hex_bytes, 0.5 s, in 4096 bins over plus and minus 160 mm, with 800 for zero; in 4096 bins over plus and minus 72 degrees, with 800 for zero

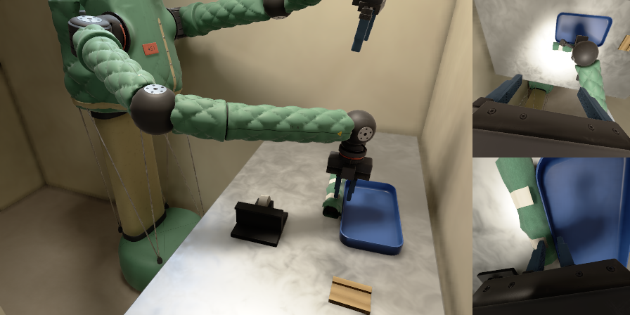R 284 528 747, -5 100 2, 93 5 -36, 24. L 310 126 842, -12 98 15, -47 8 -88, 110. Base. Camera 579, -2 47 88, 100 4 0

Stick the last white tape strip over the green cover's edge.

80A8046EB80081081BBAA804803802800800800000800800800
